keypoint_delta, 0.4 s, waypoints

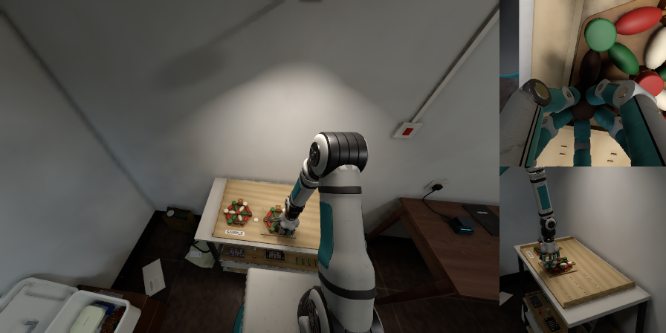R 198 893 400, 0 100 -1, 75 1 66, 22, tips 0 -19 146, 18 -6 146, 12 16 146, -12 15 146, -18 -6 147. Base. Camera 954, 0 71 70, 100 0 0

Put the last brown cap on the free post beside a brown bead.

R500506499512500511490499492t500506497i491503495m496494496r506492495l508502496
